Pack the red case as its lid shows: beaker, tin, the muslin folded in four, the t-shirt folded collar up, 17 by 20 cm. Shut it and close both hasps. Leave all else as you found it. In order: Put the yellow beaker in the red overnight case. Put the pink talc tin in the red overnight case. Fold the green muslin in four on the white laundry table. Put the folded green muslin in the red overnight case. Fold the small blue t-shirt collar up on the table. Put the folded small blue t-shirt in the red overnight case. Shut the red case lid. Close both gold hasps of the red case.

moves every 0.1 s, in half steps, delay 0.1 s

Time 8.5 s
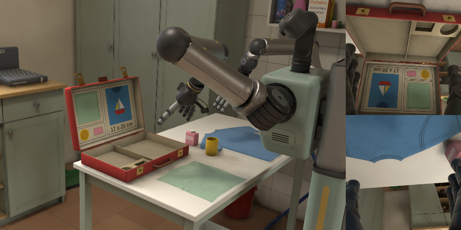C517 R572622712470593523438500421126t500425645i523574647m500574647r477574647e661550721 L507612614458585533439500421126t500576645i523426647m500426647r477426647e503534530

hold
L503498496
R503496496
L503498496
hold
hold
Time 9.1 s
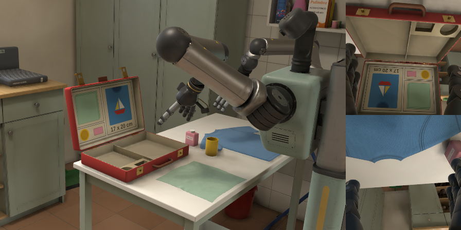C517 R572621712470593523438500421126t500425645i523574647m500574647r477574647e661550721 L507612613458585533439500421126t500576645i523426647m500426647r477426647e503534529

L500498498
hold
L501498496
L497498493
L493496493500498500500
L490496490500494502500e504492491
L486494485502494502500e509490485
L483492483502492500500e508492479
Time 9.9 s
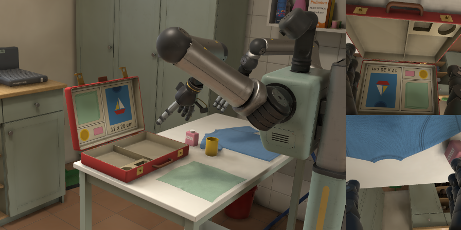C517 R572621712470593523438500421126t500425645i523574647m500574647r477574647e661550721 L505611612457585531441499420126t500576645i523426647m500426647r477426647e504533527

L478494478502490500500e509494475
L474494475502490500500e513494472
L473490473502490500500e514494466
L471488468504488501500e517494464
L470490466504486501500e518496461
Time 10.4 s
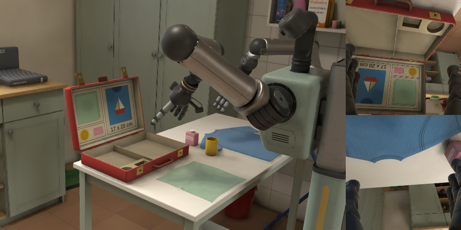C517 R572621712470593523438500421126t500425645i523574647m500574647r477574647e661550721 L499609606454584529448501415126t500576645i523426647m500426647r477426647e508531518

L468490464504484499500e520498459
L469490462507482497500e523498453
L469490460509482498500e523500451
L470492456509482498500e522506449
L470492456511482496500e524510448
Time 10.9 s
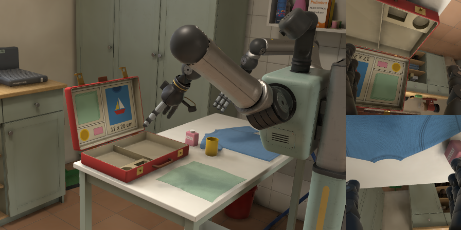C517 R572621712470593523439500421126t500425645i523574647m500574647r477574647e661550721 L490607596451583527462507408126t500576645i523426647m500426647r477426647e514532505

L471494458513482494500e527514444
L475496459514482492500e526518446
L479498461516484493500e526524446
L480502464518484491500e524530446
L484506468518486489500e522536449
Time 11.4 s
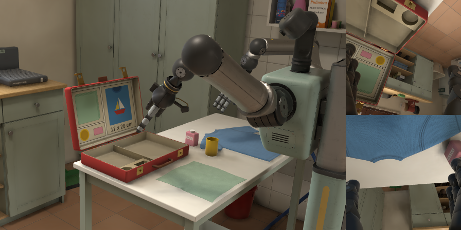C517 R572621712470593523439500421126t500425645i523574647m500574647r477574647e661550721 L483606585452582530478522405126t500576645i523426647m500426647r477426647e522538489

L488508475520488490500e521540453
L491510482523488488500e519548455
L496512491523490486500e514552460
L500514500523492486500e508554467
L504514509525496486500e506560471
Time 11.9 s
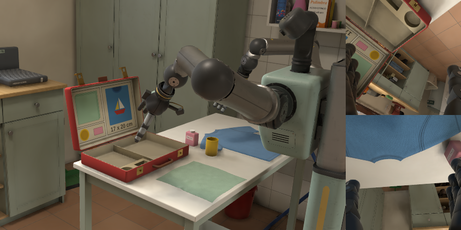C517 R572621712470593523439500421126t500425645i523574647m500574647r477574647e661550721 L480609581457581541491541409126t500576645i523426647m500426647r477426647e526549479

L507514518527498485500e502564476
L511514527525500484500e495564483
R502500498 L517514538525504484500e489564492
L521512549525508484500e484564499
L526508558525510486500e477566506
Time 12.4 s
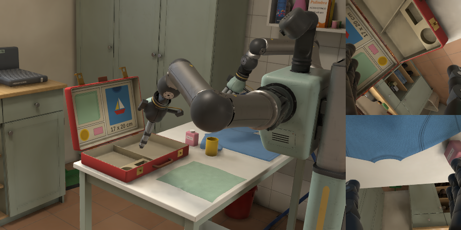C517 R572621712470593523438500421126t500425645i523574647m500574647r477574647e661550721 L483613589469573561499564423126t500576645i523426647m500426647r477426647e525569474

L531504563525512486500
Re500498500 L536500568523514488500e470556521
L542498571521516488500e464554530
L550492583522520490500e458550539
L554494581518522491500e457538543
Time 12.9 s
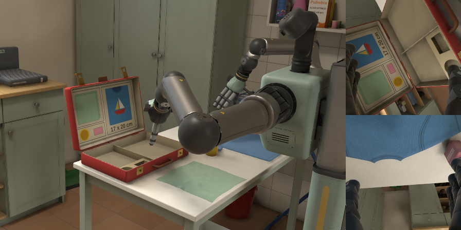C517 R572621712470593523438500421126t500425645i523574647m500574647r477574647e661550721 L492613608487560579499579439126t500576645i523426647m500426647r477426647e516584480

L557490576516522491500e459526547
L560488572514522492500e458516551
L563490567511522496500e460508553
L564490563509524498500e462504552
L564492559506524499500e461492558
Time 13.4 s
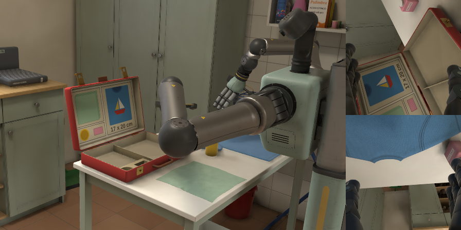C517 R572621712470593523438500421126t500425645i523574647m500574647r477574647e661549721 L508611628507551586492586450126t500576645i523426647m500426647r477426647e505588494

L563496553504522501500e465488555
L563498546502522500500e467478557
L562502540500522502500e469472555
L557506533497520504500e474468552
L552506528497518506500e479464549
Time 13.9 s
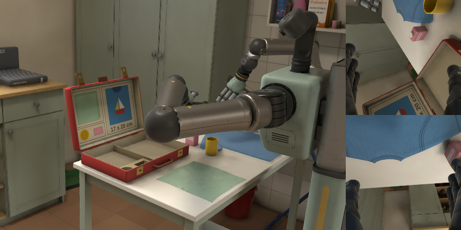C517 R572622712470593523438500421126t500425645i523574647m500574647r477574647e661550721 L525611642525550583481587454126t500576645i523426647m500426647r477426647e496582508

L549508523497516507500e481464547
L542514516495514507500e486460542
L536514513495514507500e490456541
L529516509494512509500e494458542
L523516506492512509500e495460538
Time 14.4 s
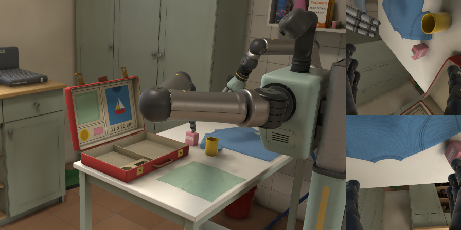C517 R572622712470593523438500421126t500425645i523574647m500574647r477574647e661550721 L536615648533555577469583453126t500576645i523426647m500426647r477426647e493570520

L520518502492510509500e498460532
L514518501494508509500e501460529
L510516500494506509500e501462525
L507514497494504509500e504464523
L503514496495504507500e505468519
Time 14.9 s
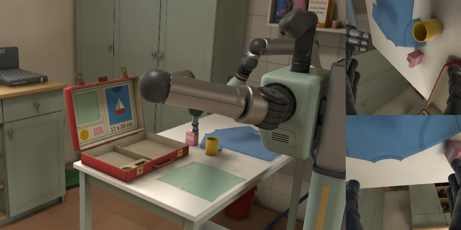C517 R572622712470593523438500421126t500425645i523574647m500574647r477574647e661550721 L540620648534563570458577451126t500576645i523426647m500426647r477426647e493560527

L501512496495504507500e505472519
L501510496495504507500e503474515
L499508496495502505500e504478513
L499506496497500504500e504484509
L499504496497500504500e503488507
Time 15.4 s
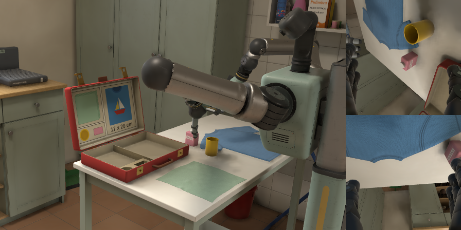C517 R572621712470593523438500421126t500425645i523574647m500574647r477574647e661550721 L540623648532568566453572449126t500576645i523426647m500426647r477426647e494553530

Le503492507
L500500498
L500500498
hold
hold
L502498500498500502500t500497500i500503500m500503500r500503500
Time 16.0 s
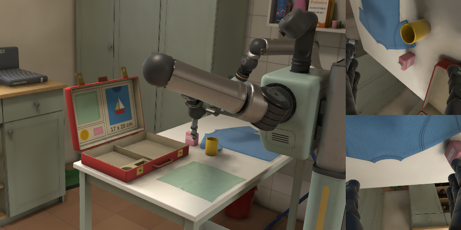C517 R572621712470593523438500421126t500425645i523574647m500574647r477574647e661550721 L540624647531569565452570448126t500576645i523426647m500426647r477426647e494552531

L506498503493500505500t500494500i500506500m500506500r500506500
L510498510491500506500t500491500i500509500m500509500r500509500
L514498513487500506500t500490500i500510500m500510500r500510500
L515500515482500507500t500490500i500511500m500511500r500511500
L515502517480500510500t500492500i500511500m500511500r500511500
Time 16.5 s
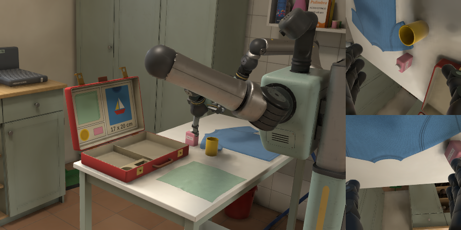C517 R572621712470593523438500421126t500425645i523574647m500574647r477574647e661550721 L542625650528577557449562441108t500564645i523439647m500439647r477439647e496546541

L517504519480502510500t500493500i500511500m500511500r500511500
L517504519480500510500t500494500i500510500m500510500r500510500e527460574
L515506517480500510500t500494500i500504500m500504500r500504500e531460573
L515508517480500510500t500493500i500504500m500504500r500504500
L515510517478500510500t500496500i500500499m500500499r500500499
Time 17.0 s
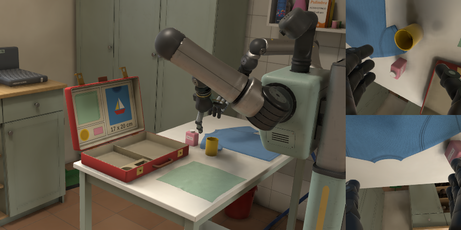C517 R572622712470593523438500421126t500425645i523574647m500574647r477574647e661550721 L546627656520589540443544431088t500556646i523450647m500450647r477450647e503535561

L515510517478500510500t500496500i500505500m500505500r500505500
L515510515480500510500t500501499i500501500m500501500r500501500
L515512515480500510500t500498499
L514514515480500510500t500497500i500501500m500501500r500501500
L512518514479500512500t500487500i500506500m500506500r500506500
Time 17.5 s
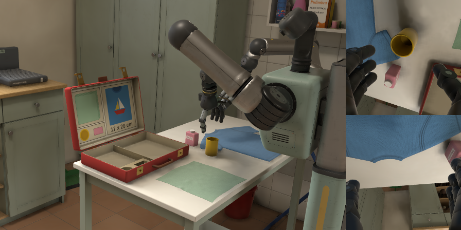C517 R572622712470593523438500421126t500425645i523574647m500574647r477574647e661549721 L550631660511597521440523424083t500553645i523452647m500452647r477452647e513531580

L512524514479500512500t500498500i500499500m500499500r500499500
L512528514482500511500t500499500i500499500m500499500r500499500
L510528512484500509500i500497500m500497500r500497500
L506524509486500508500
L505518505489500506500e536504537
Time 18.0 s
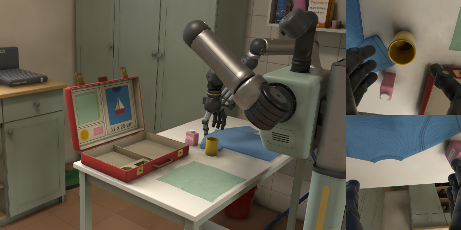C517 R572622712470593523438500421126t500425645i523574647m500574647r477574647e661549721 L552638664502600504438504421079t500549645i523453647m500453647r477453647e525533597

L506512503493500505500
hold
hold
L499498496500500500500
hold
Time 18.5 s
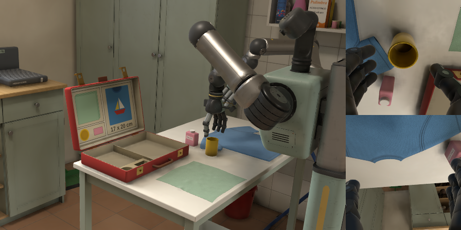C517 R572622712470593523438500421126t500425645i523574647m500574647r477574647e661549721 L552640665500600500438500421079t500549645i523453647m500453647r477453647e528533600

L500500498
L502504498
L502508498
L501514496
L501520496
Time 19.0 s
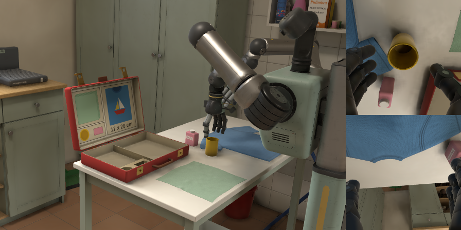C517 R572622712470593523438500421126t500425645i523574647m500574647r477574647e661549721 L552642665500600500438500421079t500549645i523453647m500453647r477453647e528534601

L503526496
L503530496
L503528496
L503522496
L501516496
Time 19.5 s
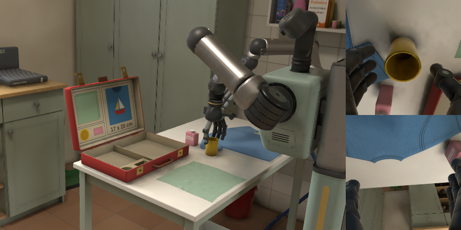C517 R572622712470593523438500421126t500425645i523574647m500574647r477574647e661549721 L553650664500600500438500421079t500549645i523453647m500453647r477453647e527538603

L501510496
hold
hold
L500500498
hold
hold
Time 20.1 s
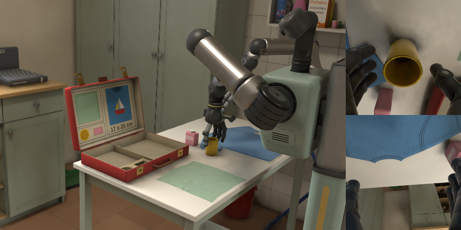C517 R572622712470593523438500421126t500425645i523574647m500574647r477574647e661549721 L553651664500600500438500421079t500549645i523453647m500453647r477453647e526540604

hold
L501498496t500496500i500503500m500503500r500503500
Lt500494500i500505500m500505500r500505500
hold
Lt500497500i500505500m500505500r500505500
L500498498i500505500m500505500r500505500
Lt500498500i500505500m500505500r500505500
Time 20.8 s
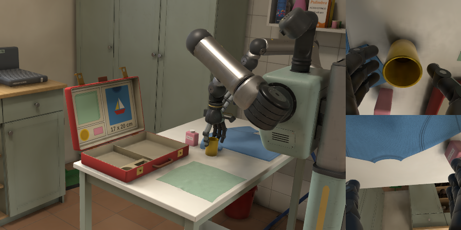C517 R572622712470593523438500421126t500425645i523574647m500574647r477574647e661549721 L553651664500600500438500421069t500544645i523458647m500458647r477458647e526540604

Lt500496500i500505500m500505500r500505500
Li500505500m500505500r500505500
Lt500496500i500505500m500505500r500505500
Lt500495500i500505500m500505500r500505500
Lt500495500i500505500m500505500r500505500
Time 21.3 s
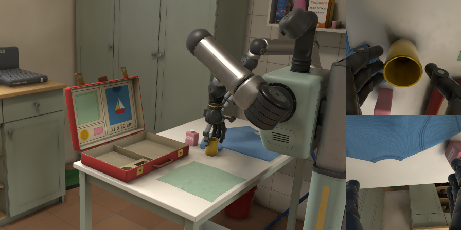C517 R572622712470593523438500421126t500425645i523574647m500574647r477574647e661549721 L553651664500600500438500421058t500541645i523465647m500465647r477465647e526540604

Lt500495500i500505500m500505500r500505500
Lt500495500i500505500m500505500r500505500
Lt500495500i500505500m500505500r500505500
Lt500500499i500505500m500500499r500505500
Li500505500r500505500
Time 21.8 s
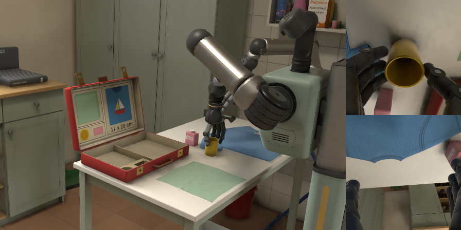C517 R572622712470593523438500421126t500425645i523574647m500574647r477574647e661549721 L553651664500600500438500421050t500536646i523471647m500468647r477471647e526540604

Li500505500r500505500
Li500505500r500505500
Li500505500m500500501r500505500
Li500505500r500505500
Li500505500r500501500
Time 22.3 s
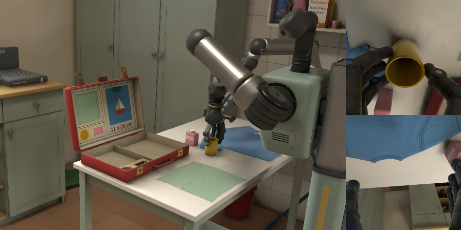C517 R572622712470593523438500421126t500425645i523574647m500574647r477574647e661549721 L553651664500600500438500421052t500538645i523478647m500468646r477478647e526540604

Lt500497500i500501500m500501500r500501500
Lt500492499i500502499m500504499r500503499
Lt500486498i500505498m500506499r500506498
Lt500486498i500507498m500506499r500507498
Lt500486498i500508498m500507499r500509498
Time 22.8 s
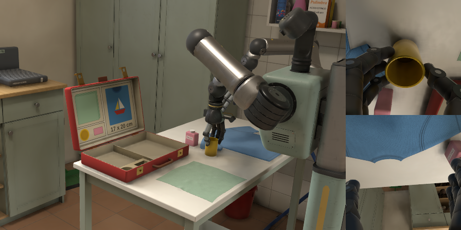C517 R572622712470593523438500421126t500425645i523574647m500574647r477574647e661549721 L553651664500600500438500421048t500535645i523479647m500469647r477479647e526540604

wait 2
R497498493t500503500i500497500m500497500r500497500 L501486496
R491498492t500507500i500493500m500493500r500493500 L499474496
R488498490500500498500t500510500i500490500m500490500r500490500 L497460495
R484498487500502498500t500511500i500490500m500490500r500490500 L495448493e508468481
R479498484t500509499i500490499m500490499r500490499 L488436486
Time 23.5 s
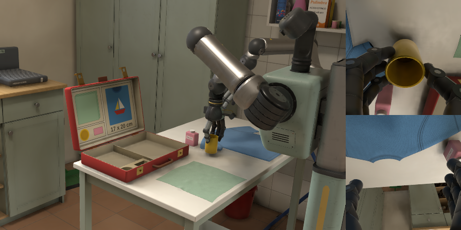C517 R570622711471593523438500421115t500432645i523565647m500565647r477565647e657547721 L553645664500600500438500421048t500536645i523480647m500470647r477479647e527535600

R475500481498502500500t500507500i500489500m500489500r500489500 L478430478
R473502481t500506500i500489500m500489500r500489500 L460444466
R471502480498502498500t500506500i500489500m500489500r500489500 L445464455
R471504480t500507500i500489500m500489500r500489500 L438478450e471480446
R473504481t500508500i500489500m500489500r500489500 L437484447
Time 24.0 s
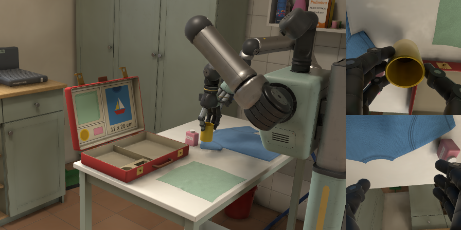C517 R563623706473594522437500423089t500442646i523549647m500549647r477549647e646541720 L543632656500600500438500421048t500536645i523480647m500470647r477479647e522526586

R477506481498502498500t500508499i500495500m500495500r500495500 L439486446
R475506483t500509499i500495500m500495500r500495500e462484495 L439488448
R473506483t500510500i500497500m500497500r500497500e461486493 L437490447
R475508481498502500500t500502500i500499500m500499500r500499500e461490493 L437492447
R475510481t500502500i500497500m500497500r500497500 L437494447
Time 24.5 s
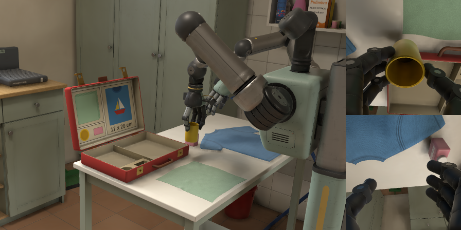C517 R555625702475594521436500423069t500453645i523540647m500540647r477540647e636538718 L525629642500600500438500421048t500536645i523480647m500470647r477479647e514524570

R475510483500502498500t500499500i500499500m500499500r500499500 L437494447
R477510483t500503500 L437496447e486498453
R475510483498500500500t500505500 L435498447
R475510483498502500500 L436498449e476516455
R477510483498502498500t500500499 L434500451e470526456
